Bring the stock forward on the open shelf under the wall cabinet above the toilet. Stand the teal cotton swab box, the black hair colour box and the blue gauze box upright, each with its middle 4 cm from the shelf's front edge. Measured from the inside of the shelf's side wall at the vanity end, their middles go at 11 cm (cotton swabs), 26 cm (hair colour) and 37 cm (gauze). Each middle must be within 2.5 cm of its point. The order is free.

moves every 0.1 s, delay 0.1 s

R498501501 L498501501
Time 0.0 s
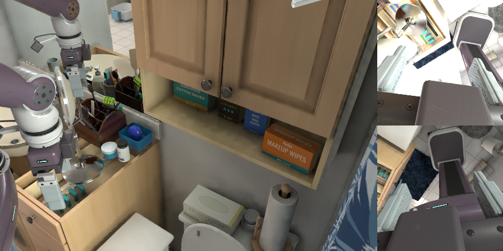C537 R440632369500600499516500401094e403539321 L424632467500600499516499401094e389541419

R498503502 L498504502
R498509502e505509500 L498510502e504509498
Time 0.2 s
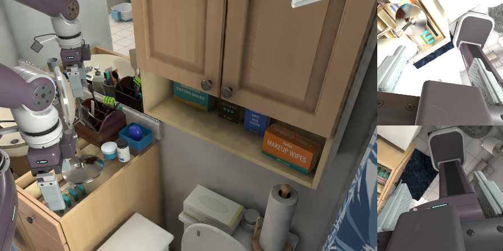C537 R440632369500600500516500401094e403539321 L424632467500600500516500401094e389540418

R498517502e504518499 L498518502e504518498
R498524502e505523500 L498524501e504522498
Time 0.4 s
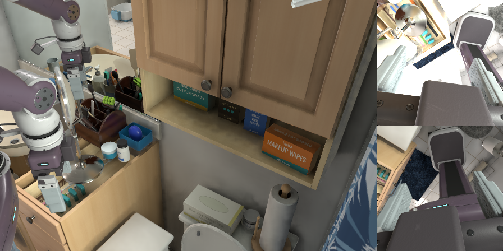C537 R440635369500600499516500401094e403540322 L424635467500600500516500401094e389542419

R498526502e506522501 L498526501e505522500
R498525501e506522501 L498525502e505521500
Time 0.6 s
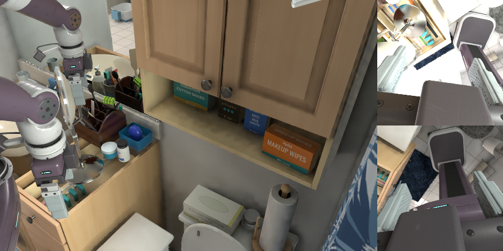C537 R440640369500600499516500401094e403545322 L424640467500600499516499401094e389547419

R498523501e505521500 L498523502e505521499
R498521502e504521500 L498522501e504521498
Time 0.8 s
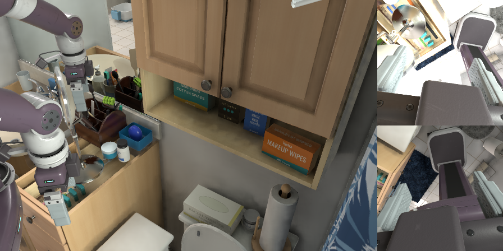C537 R440645369500600500516500401094e404550322 L424645467500600499516499401094e390551419

R498520502e504521499 L498521501e504521498
R498520501e504521499 L498520502e504521498
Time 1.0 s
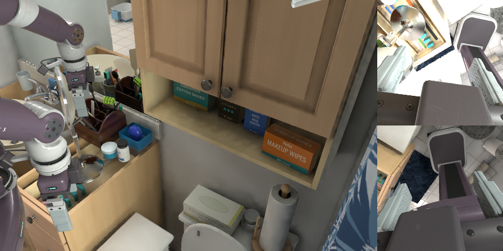C537 R440650369500600499516500401094e404554322 L424650467500600499516500401094e390556419

R498517501e503520498 L498517502e503520497
R498509502e503515497 L499510502e503514496
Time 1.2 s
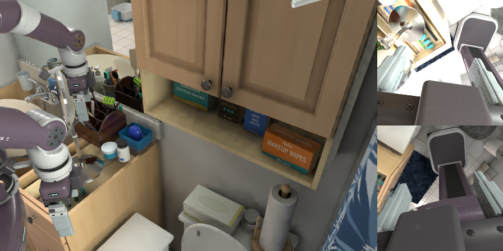C537 R439654369500600499516500401094e404559322 L424654467500600499516499401094e390560419

hold
L498501501
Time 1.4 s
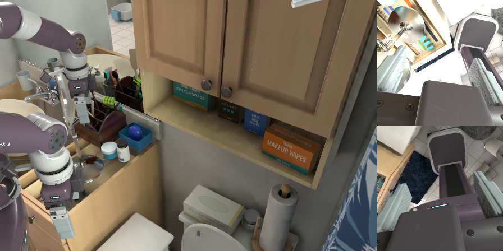C537 R440655369500600500516500401094e403562321 L425655467500600500516500401094e389564418

hold
hold
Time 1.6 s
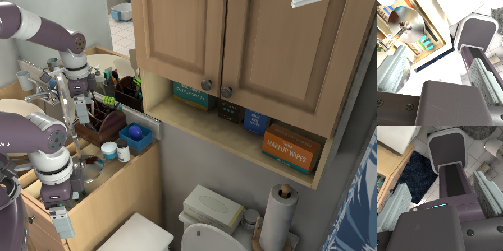C537 R439655369500600500516500401094e403563321 L424655467500600500516500401094e389564418

L513502498502498496500
L530502494505496491500
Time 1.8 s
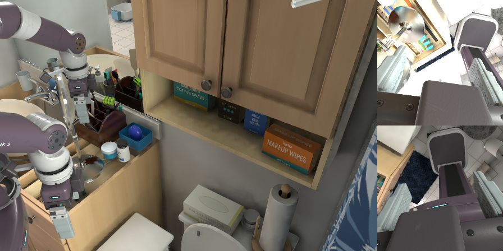C537 R439655369500600499516500401094e403563321 L425655467501600500517500401094e389564418

L542501490506495488500
L548501488507494485500
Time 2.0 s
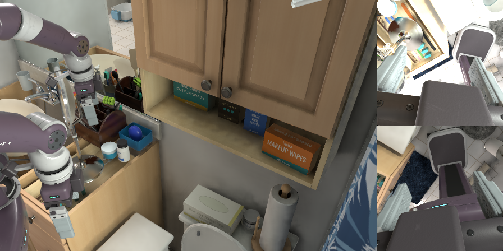C537 R439655369500600499516499401094e403563321 L433655465508600505520503402094e390563417

L551501488508493484500
L552500488508493484500
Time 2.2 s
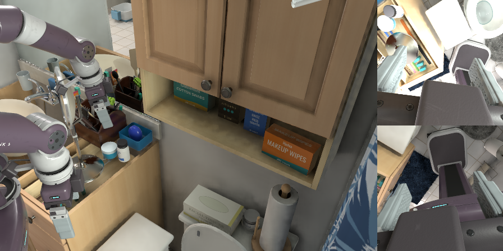C537 R440655369500600499516500401094e403563321 L444655463518598511526506404094e391563415

L552500488507493484500
L551500489508494484500
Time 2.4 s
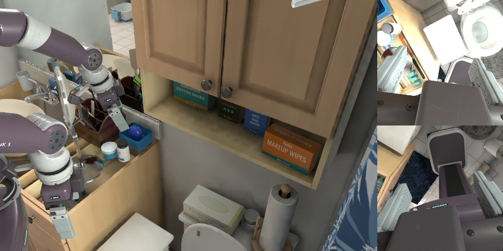C537 R440655369500600499516500401094e403563321 L456655460527595518532509406094e393563413

L550500490508494484500
L550498489508493483500
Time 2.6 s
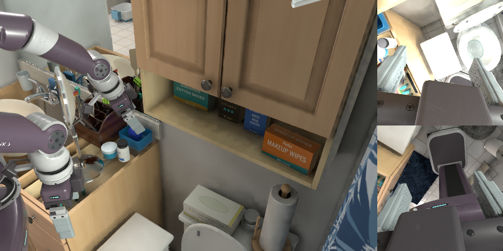C537 R439655369500600499516499401094e403563321 L467655457535590526538512408094e395564412

L550497488507494484500
Re505500500 L549498486506495484500e526519493
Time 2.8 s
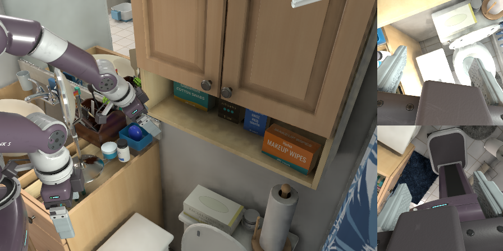C537 R440655369500600499516499401094e403563321 L478655455543584534544513411094e399565411

L549498487507495484500
L549497488508494484500
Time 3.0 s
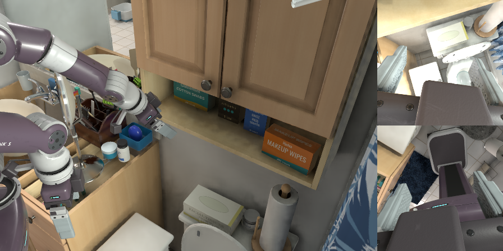C537 R440655369500600500516500401094e403562321 L489655452550577539549512414094e403568410

L549496489508494484500
L549497490508494483500
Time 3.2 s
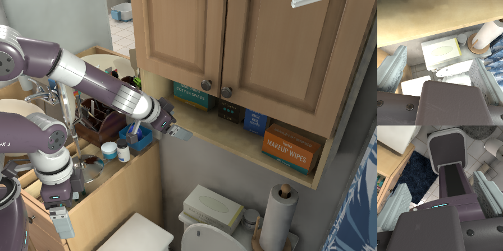C537 R439655369500600500516500401094e403562321 L500654449556569547555512417094e407574408

L549498494508494483500
L548498497509494484500
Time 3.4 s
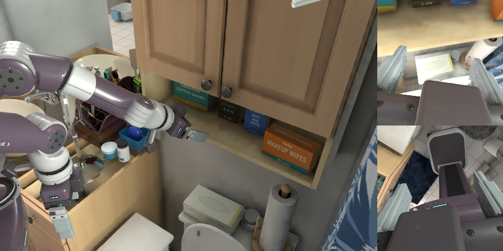C537 R439655369500600500516500401094e403562321 L511654447560559553560510421094e412582406

L547498501509493484500
L546498506509493483500
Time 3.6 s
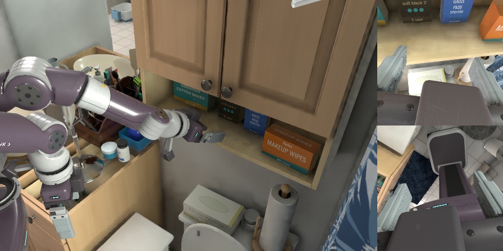C537 R440655369500600500516500401094e403562321 L522653447563549560565509425094e419590405

L543499514508494484500
L540500522508495485500
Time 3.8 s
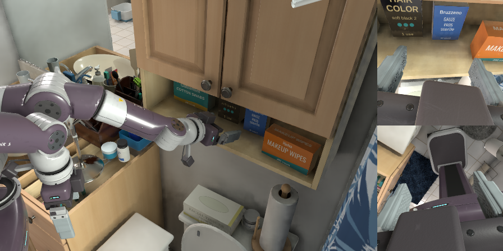C537 R440655369500600500516500401094e403562321 L533653448564538566570506429094e427598404

L530500524507496487500
L518501521505497491500
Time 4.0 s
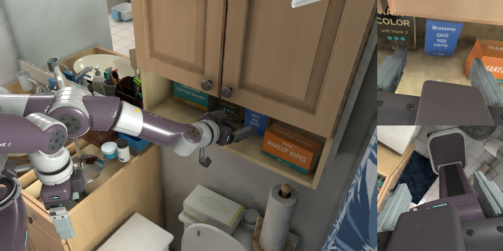C537 R440655369500600500516500401094e403562321 L542653453565528571573502432094e435608406

L507500513503499494500
L500500505502500497500
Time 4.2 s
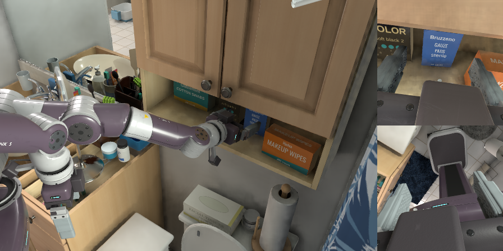C537 R440655369500600500516500401094e403562321 L546653457564523573575500434094e440614407

hold
L496500501
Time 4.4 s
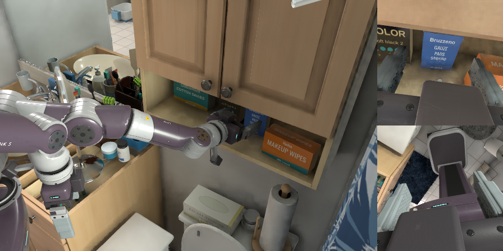C537 R439655369500600500516500401094e403562321 L546653458565521573575500434094e440616408

L497501502
L502506508500501500500
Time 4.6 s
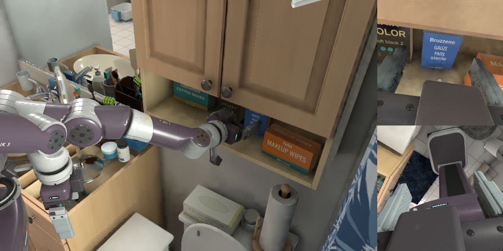C537 R439655369500600500516500401094e403562321 L546653458565521573575500434094e440616408

L507512514500502500500
L511511519500503500500
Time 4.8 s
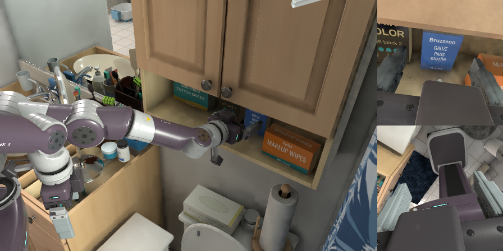C537 R439655369500600500516500401094e403562321 L548654459565521573574500433094e441617408

L515508521
L516504523
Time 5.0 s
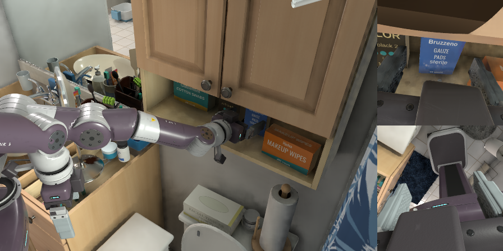C537 R440655369500600500516500401094e403562321 L551657464567521571573500432094e444621411

L515502522
L511500519
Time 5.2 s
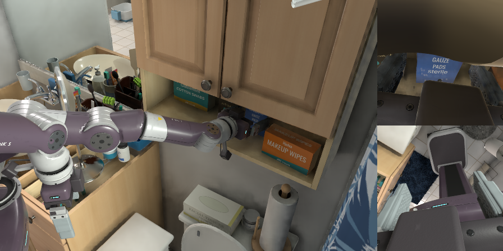C537 R440655369500600500516500401094e403562321 L556657469567521571573500432094e447626414

L506500515
L499500508
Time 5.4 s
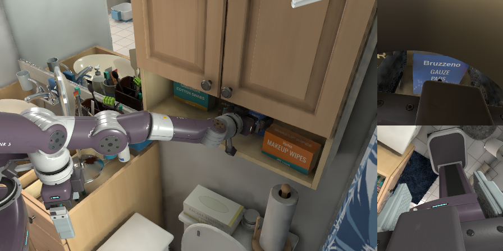C537 R440655369500600500516500401094e403562321 L560657473567522571573500432094e451631416

L494500503
hold
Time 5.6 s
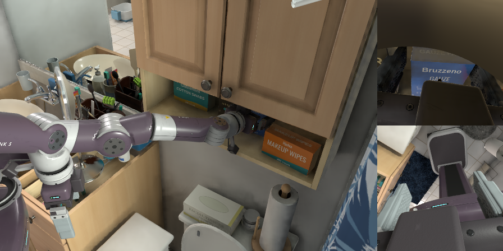C537 R440655369500600500516500401094e403562321 L561658474567522571573500432094e452634418

L491500499500500500477
hold
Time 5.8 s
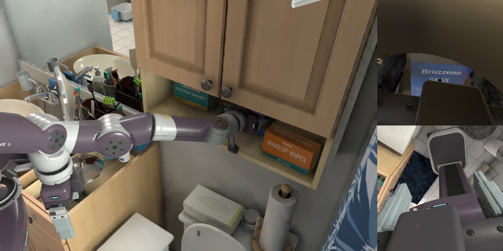C537 R439655369500600500516500401094e403562321 L561657474567521571573500432094e453634418

hold
hold
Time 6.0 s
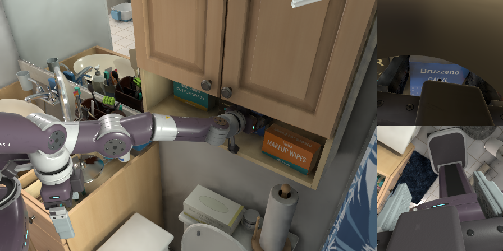C537 R439655369500600500516500401094e403562321 L562657474567522571573500432078e453634418

hold
L490499500
L490497500500500499490
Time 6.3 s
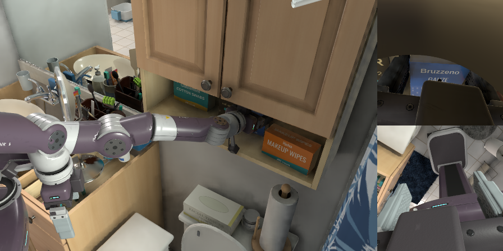C537 R440655369500600500516500401094e403562321 L562657474567522571573501432078e453634418

hold
hold
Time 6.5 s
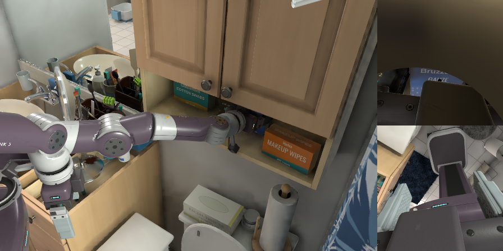C537 R440655369500600500516500401094e403562321 L562657474567521571573500432078e453634418

L490499499500500500500
hold
